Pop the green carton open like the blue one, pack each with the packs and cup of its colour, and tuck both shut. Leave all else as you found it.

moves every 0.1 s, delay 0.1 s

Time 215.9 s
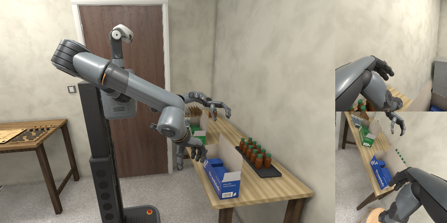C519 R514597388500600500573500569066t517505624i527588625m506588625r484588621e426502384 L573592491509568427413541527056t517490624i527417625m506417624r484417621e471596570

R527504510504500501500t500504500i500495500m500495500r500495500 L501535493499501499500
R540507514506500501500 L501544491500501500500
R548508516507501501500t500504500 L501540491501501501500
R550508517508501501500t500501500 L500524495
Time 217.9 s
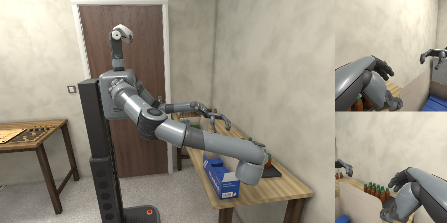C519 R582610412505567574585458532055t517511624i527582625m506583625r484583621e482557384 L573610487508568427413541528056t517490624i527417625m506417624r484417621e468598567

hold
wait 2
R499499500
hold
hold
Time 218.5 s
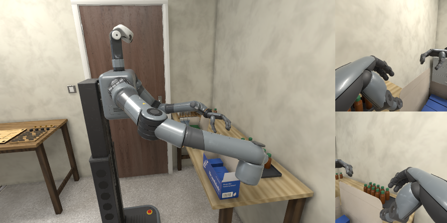C519 R582610412505567574585458532055t517511624i527582625m506583625r484583621e482557384 L573610487508568427413541528056t517490624i527417625m506417624r484417621e468598567

R499500501
hold
hold
R500501500 L500502500
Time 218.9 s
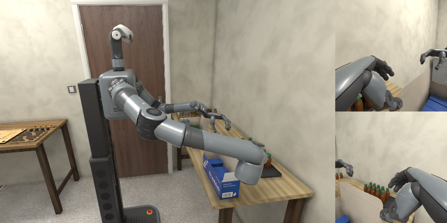C519 R581611412505567574585458532055t517511624i527582625m506583625r484583621e482556384 L573610487508568427413541528056t517490624i527417625m506417624r484417621e468598567

R500507500e500508501 L500508500e500507500
R500516500e500517500 L500515500e500516500
R500523500e500523501 L500522500e500522500
R501527500e501525502 L500526500e499522499
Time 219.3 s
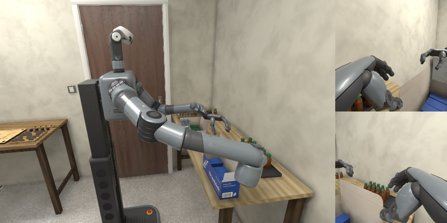C519 R581614412505567574585458532055t517511624i527582625m506583625r484583621e482560384 L573614487508568427413541528056t517490624i527417625m506417624r484417621e468602567

R500524500e501522501 L500524500e499521499
R500520500e500520500 L500520500e500520500
R500519500500500500500e500520500 L499520501e500520500
R499519501e500520500 L499520501e500520500
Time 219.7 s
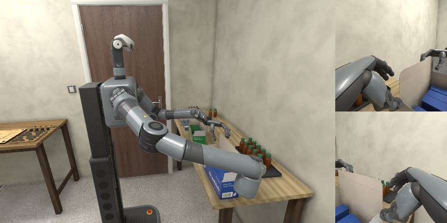C519 R582625412505567574585458532055t517511624i527582625m506583625r484583621e482570385 L574625487508568427413541528056t517490624i527417625m506417624r484417621e468611567

R500518500e499519499 L500519500e500520500
R500514500e498516498 L500514500e501520501
R500507500e498509498 L500506500e501512501
hold
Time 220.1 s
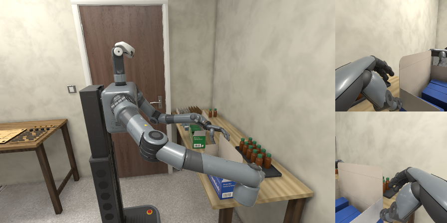C519 R582633412505567574585458532055t517511624i527582625m506583625r484583621e482579384 L573633487508568427413541528056t517490624i527417625m506417624r484417621e468620567

L499499500
hold
hold
R500500507 L501504491e503499499
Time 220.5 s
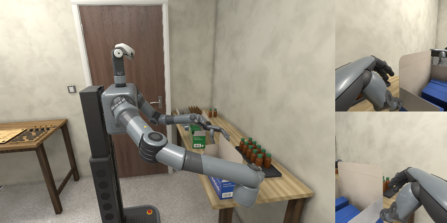C519 R581633412505567574585458532055t517511624i527582625m506583625r484583621e482579384 L573633487508568427413541528056t517490624i527417625m506417624r484417621e468621567

R499500514e495505498 L501507483500499500500e506497498
R498501517e493508498 L501506480e508495497
R497502518e493508498 L501505481e509493497
R497506518e495510500 L502506482e510493498
